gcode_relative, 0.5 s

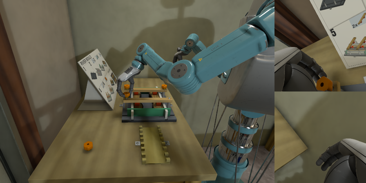R 429 -276 148, 1 -1 -100, 69 -73 1, 47, tips 15 15 124, 21 78 125, 4 78 126. L 554 232 111, -1 -1 -100, -49 -87 1, 26, tips 15 -24 124, 21 -65 126, 4 -65 125. Base. Camera 186 809 431, 42 -81 -41, -88 -47 2

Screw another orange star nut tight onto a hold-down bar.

T1 G91 G1 X0.0 Y0.0 Z0.0 A0.0 B0.0 C0.0 S47.8
T2 G91 G1 X0.8 Y-1.0 Z-5.7 A0.3 B-0.7 C0.1 S11.9
T2 M100 (thumb) -1.4 -0.6 0.3
